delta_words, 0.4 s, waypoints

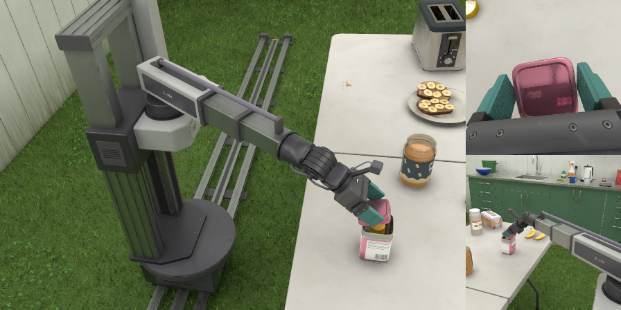R 272 866 810, 73 63 -26, -26 -10 -96, 81. Camera 1764, -6 63 77, 100 10 0

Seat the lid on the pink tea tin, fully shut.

R right 9 down 17 near 5 tipnear 1 cw 1 tipleft 8 close 10
